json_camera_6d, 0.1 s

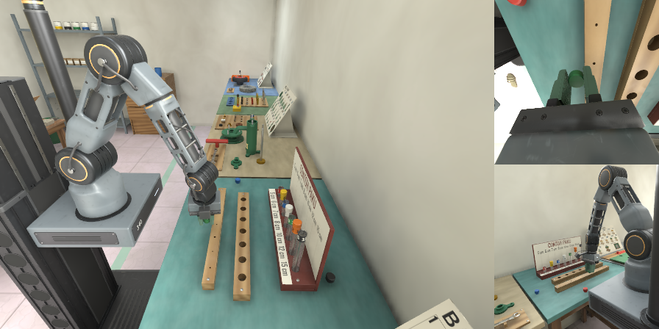R -134 178 767, -5 77 64, 99 -4 12, 23. Base. Camera 1388, 2 -87 -50
{"arm": {"position": [-0.134, 0.178, 0.767], "rotation": [-0.114, -0.640, 0.760, 0.992, -0.038, 0.118], "gripper": 0.023}, "base": [0.000, 0.000, 0.000]}

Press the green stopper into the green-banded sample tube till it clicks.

{"arm": {"position": [-0.110, 0.173, 0.759], "rotation": [0.031, -0.640, 0.768, 0.999, 0.036, -0.011], "gripper": 0.000}, "base": [0.000, 0.000, 0.000]}
